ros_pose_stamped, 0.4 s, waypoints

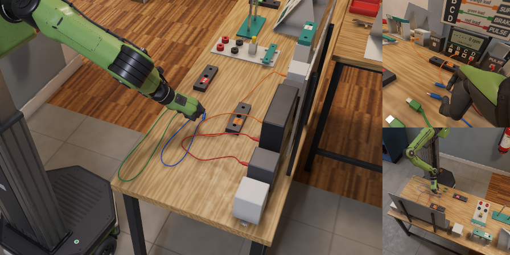R 323 -509 30, 34 3 -94, 25 -97 6, 8, tips 18 31 106, 18 64 108, 6 44 74, -10 40 66. Base. Camera -597 -1067 1042, 60 37 -71, 52 -86 0
pose: {position: {x: 0.3231, y: -0.5094, z: 0.0296}, orientation: {x: 0.976, y: 0.131, z: 0.171, w: 0.005}}
gripper: {position: 0.0081}
thumb: {thumb_x: 0.0176, thumb_y: 0.0306, thumb_z: 0.1060}
index: {index_x: 0.0180, index_y: 0.0638, index_z: 0.1081}
middle: {middle_x: 0.0063, middle_y: 0.0436, middle_z: 0.0743}
ring: {ring_x: -0.0100, ring_y: 0.0400, ring_z: 0.0659}
base: {forward: 0.0000, left: 0.0000, turn_left: 0.000}

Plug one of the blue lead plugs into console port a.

pose: {position: {x: 0.3279, y: -0.5112, z: 0.0265}, orientation: {x: 0.975, y: 0.136, z: 0.175, w: 0.007}}
gripper: {position: 0.0084}
thumb: {thumb_x: 0.0177, thumb_y: 0.0304, thumb_z: 0.1060}
index: {index_x: 0.0172, index_y: 0.0640, index_z: 0.1080}
middle: {middle_x: 0.0066, middle_y: 0.0433, middle_z: 0.0739}
ring: {ring_x: -0.0100, ring_y: 0.0400, ring_z: 0.0664}
